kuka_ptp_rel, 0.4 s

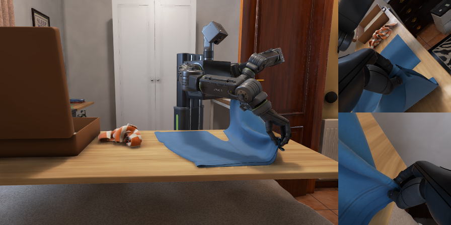R joints 81 46 -86 46 111 -52 -65, 683 -384 868, 20 -17 -97, 64 77 0, 0, tips 15 39 101, 17 52 106, 2 49 105, -10 45 102, -23 46 92. L joints 108 6 -100 94 136 -54 -50, 356 -145 986, 0 0 -100, 56 83 0, 0, tips 16 -39 102, 17 -52 106, 3 -45 105, -11 -42 103, -23 -43 92. Torso joints 645. Base. Camera 1017 -1152 1090, -75 64 -15, 65 76 0

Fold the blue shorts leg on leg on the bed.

R: PTP_REL {A1 -0.09, A2 0.70, A3 0.14, A4 0.72, A5 0.15, A6 0.09, A7 -0.06}
L: PTP_REL {A1 0.31, A2 -0.51, A3 -0.02, A4 0.06, A5 -0.09, A6 0.24, A7 0.53}
SET_base({forward -9.0, left -12.0, turn_left 0.00})
